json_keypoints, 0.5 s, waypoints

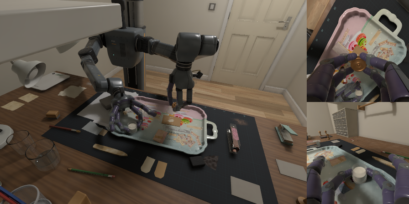R 787 459 45, 63 73 -24, 76 -65 0, 151, tips 22 -99 172, 22 94 173, -22 30 178, -22 -23 174. L 649 617 103, 0 0 -100, 80 61 0, 5, tips 24 13 172, 22 -12 172, -22 -19 174, -22 23 175. Camera 1192 692 506, -76 -27 -59, -35 94 3
{"right": {"points": [710.8, 371.4, 74.3, 722.2, 515.6, 45.8, 851.7, 403.4, 45.1], "thumb": [22.1, -98.9, 172.2], "index": [22.1, 93.7, 173.1], "middle": [-22.1, 29.9, 177.8], "ring": [-22.1, -22.8, 174.1]}, "left": {"points": [648.4, 617.1, 222.5, 658.7, 624.3, 102.5, 638.7, 609.1, 102.6], "thumb": [23.7, 12.8, 172.3], "index": [22.1, -11.6, 171.6], "middle": [-22.1, -19.3, 174.4], "ring": [-22.1, 23.3, 175.3]}}

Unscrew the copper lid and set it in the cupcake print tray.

{"right": {"points": [710.9, 371.4, 73.9, 722.4, 515.6, 45.4, 851.8, 403.4, 44.6], "thumb": [22.1, -99.0, 172.2], "index": [22.1, 93.8, 173.0], "middle": [-22.1, -14.7, 157.4], "ring": [-22.1, 14.9, 156.4]}, "left": {"points": [600.0, 679.7, 197.7, 610.2, 680.7, 77.8, 590.3, 677.3, 77.7], "thumb": [21.7, 0.8, 166.5], "index": [22.1, 7.4, 162.0], "middle": [-22.1, 9.0, 161.1], "ring": [-22.1, -9.1, 160.9]}}
